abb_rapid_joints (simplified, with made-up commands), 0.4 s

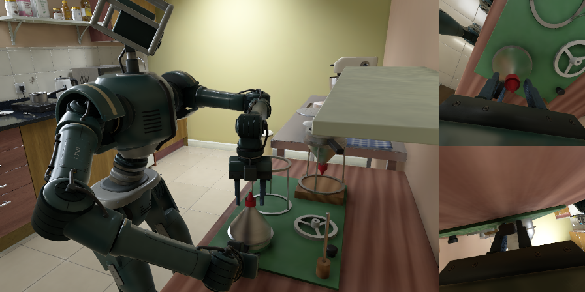R joints 66 53 -98 81 -30 56 -105, 445 -166 25, -10 86 -50, -99 -11 1, 20. L joints 86 3 -89 82 86 -90 -170, 433 -67 134, 0 0 -100, 94 34 0, 52. Torso joints 409. Base. Camera 669 -773 533, -40 86 -31, 91 41 -3
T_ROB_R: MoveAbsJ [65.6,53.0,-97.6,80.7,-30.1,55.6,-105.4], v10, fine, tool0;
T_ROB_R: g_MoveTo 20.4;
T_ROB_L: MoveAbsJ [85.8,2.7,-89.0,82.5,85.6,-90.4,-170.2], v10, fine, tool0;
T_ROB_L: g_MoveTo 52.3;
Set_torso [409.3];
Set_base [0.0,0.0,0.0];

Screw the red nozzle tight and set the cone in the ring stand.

T_ROB_R: MoveAbsJ [66.1,52.9,-98.5,80.6,-29.2,55.5,-106.0], v10, fine, tool0;
T_ROB_R: g_MoveTo 0.3;
T_ROB_L: MoveAbsJ [91.0,5.6,-85.5,86.1,90.6,-94.0,-164.2], v150, fine, tool0;
Set_base [-0.1,0.0,0.0];
